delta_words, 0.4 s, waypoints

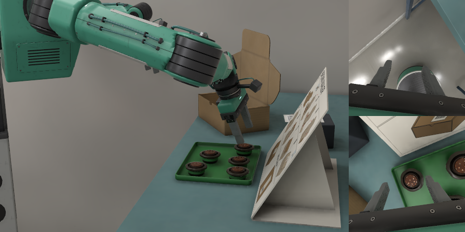R 189 521 1574, 34 93 12, -40 26 -88, 74. L -93 449 2128, 17 98 9, 47 0 -88, 60. Base. Camera 1475, -1 29 96, 100 2 0

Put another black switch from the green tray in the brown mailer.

R left 1 down 45 away 2 tipaway 0 L right 0 B500500500
